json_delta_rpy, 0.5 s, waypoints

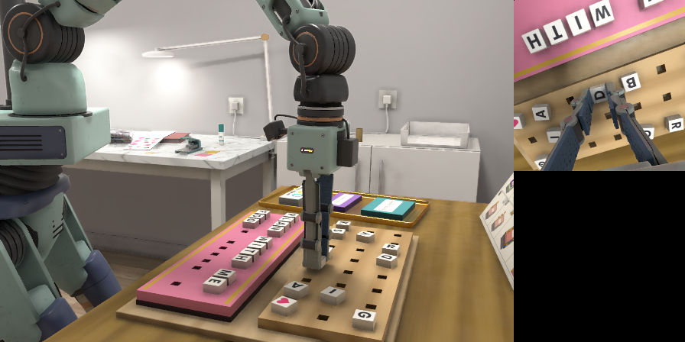R 496 -294 49, 0 1 -100, 48 88 0, 22. Base. Camera 385 -993 307, 4 98 -20, 100 -4 0

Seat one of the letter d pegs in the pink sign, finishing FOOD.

{"arm": {"position": {"x": -8.2, "y": 11.8, "z": 32.4}, "rotation": {"roll": 0.0, "pitch": 0.0, "yaw": 8.4}, "grip": 0.10}}
